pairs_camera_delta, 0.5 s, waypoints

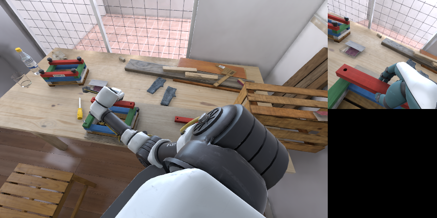R -292 -40 818, -30 51 80, 16 -80 57, 26, tips 14 27 124, 23 68 125, 6 68 125, -10 43 56, -22 41 51. Base. Head -51 54. Camera 793, 0 -59 -81

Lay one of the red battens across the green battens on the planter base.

position x=+0 y=+6 z=+10 grip=-15 thumb thumb_x=+4 thumb_y=+37 thumb_z=-16 index index_x=-1 index_y=-19 index_z=-6 middle middle_x=+0 middle_y=-19 middle_z=-8 ring ring_x=+0 ring_y=+0 ring_z=+0 little little_x=+0 little_y=+0 little_z=+0 | base forward=+0 left=+0 turn_left=+0.0
